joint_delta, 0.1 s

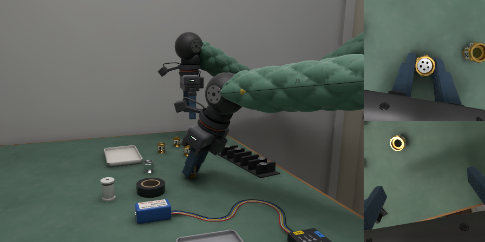R joints 47 20 -27 82 37 -116 25, 907 -243 925, 0 0 -100, 0 -100 0, 110. L joints 72 29 -86 80 71 -56 8, 948 49 841, 31 -31 -90, -70 -71 0, 24. Torso joints 722. Camera 1060 748 1113, -12 -97 -21, -99 13 -1

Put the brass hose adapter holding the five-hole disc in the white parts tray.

R500500500501500499500500 L517504495511511492507498
